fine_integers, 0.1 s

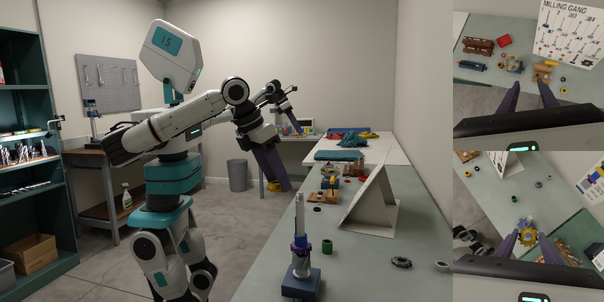R 516 -430 1097, 34 23 -91, 57 -82 0, 57. L 570 381 1120, 47 7 -88, 14 -99 0, 48. Base. Camera 570 -1163 1325, -24 95 -19, 97 23 -7
51647,-43036,109654,-28244,-8796,-6011,5704,57027,38057,112046,-30037,-2131,-7580,4785,0,0,0

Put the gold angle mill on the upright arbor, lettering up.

52164,-42672,109695,-28216,-8857,-6011,4709,57007,38071,112049,-30038,-2133,-7582,4785,0,3,2
